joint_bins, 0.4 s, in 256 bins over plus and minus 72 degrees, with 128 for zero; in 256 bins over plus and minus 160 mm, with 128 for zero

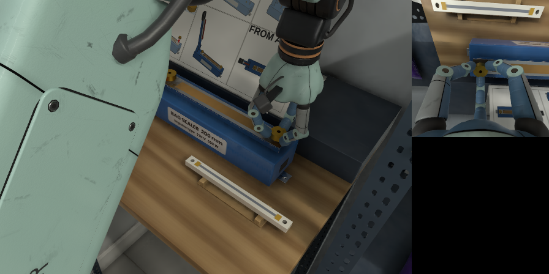R joints 16 28 84 3 59 -57, 518 -153 99, -1 0 -100, 78 63 -1, 21, tips 0 -18 146, 17 9 146, -16 10 146. Torso joints 239. Base. Camera 48 -141 517, 70 17 -70, 28 -96 4

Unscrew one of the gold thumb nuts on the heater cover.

128 128 128 129 128 41 11 128 128 128 128 128 128 128 128 128 128 128 128 128
